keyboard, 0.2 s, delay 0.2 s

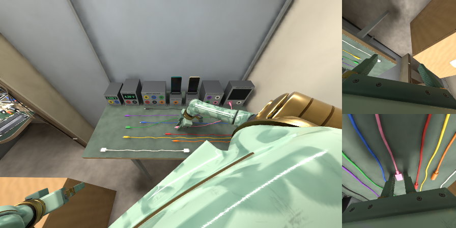R 51 644 411, -41 91 -3, 8 0 -100, 25. L -398 515 30, -19 91 36, -88 1 -48, 110. Base. Head -40 51. Camera 660, 0 78 63, 100 0 0

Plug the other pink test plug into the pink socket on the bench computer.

R> x25
